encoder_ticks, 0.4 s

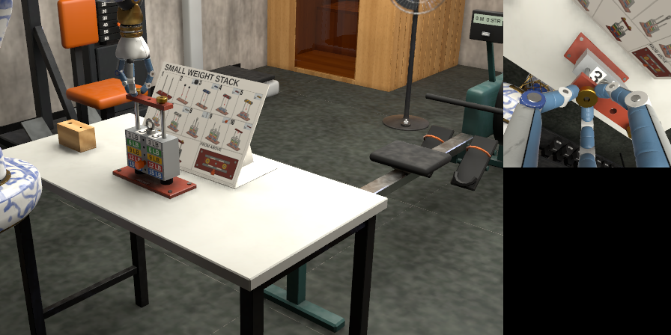R joints 30 17 21 94 -6 70 72, 493 -93 258, 0 0 -100, 19 -98 0, 23, tips 0 -21 146, 18 9 146, -15 9 146. Torso joints 512. Base. Camera -611 -1532 773, 68 62 -39, 67 -74 0
2384,2237,2289,3123,1979,2846,2869,23,0,-21,146,18,9,146,-15,9,146,512,0,0,2048

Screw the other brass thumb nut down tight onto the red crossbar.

2297,2230,2187,3122,2004,2850,3439,8,0,6,131,-16,-9,121,14,-10,122,512,0,0,2048
